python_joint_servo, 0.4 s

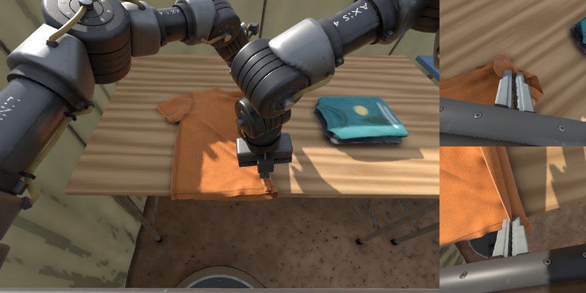R joints 115 5 -113 125 -70 14 26, 391 -111 844, 0 -19 -98, -1 -98 19, 2. L joints 101 -7 -110 54 -44 10 -68, 710 -112 892, 39 -44 -81, -75 -66 0, 5. Torso joints 603. Base. Head 0 52. Camera 125 -1 1292, 62 0 -79, 0 -100 0
right.servo_j([2.001, 0.090, -1.971, 2.177, -1.216, 0.239, 0.446])
right.gripper.move(0.002)
left.servo_j([1.764, -0.121, -1.916, 0.939, -0.764, 0.178, -1.181])
left.gripper.move(0.005)
torso.move(0.603)
base.move(0.000, 0.000, 0.000)
head.move(0.002, 0.908)

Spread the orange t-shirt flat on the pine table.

right.servo_j([2.007, -0.049, -2.022, 2.082, -1.224, 0.302, 0.457])
right.gripper.move(0.000)
left.servo_j([1.759, -0.032, -1.922, 1.024, -0.784, 0.163, -1.181])
left.gripper.move(0.007)
torso.move(0.604)
head.move(0.001, 0.906)
